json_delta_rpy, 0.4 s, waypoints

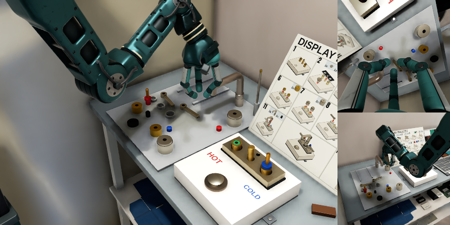R 484 -15 137, 0 0 -100, -36 93 0, 19, tips 0 -18 153, 16 9 153, -15 9 152. Base. Camera -131 -602 693, 52 61 -59, 74 -67 -4

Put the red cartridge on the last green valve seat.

{"arm": {"position": {"x": -9.4, "y": 152.6, "z": -18.3}, "rotation": {"roll": 0.4, "pitch": 0.1, "yaw": 0.0}, "thumb": {"thumb_x": 0.0, "thumb_y": -0.2, "thumb_z": 0.1}, "index": {"index_x": 0.2, "index_y": -0.2, "index_z": 0.0}, "middle": {"middle_x": 0.3, "middle_y": -0.1, "middle_z": -0.3}}, "base": {"forward": -0.1, "left": 0.0, "turn_left": 0.0}}
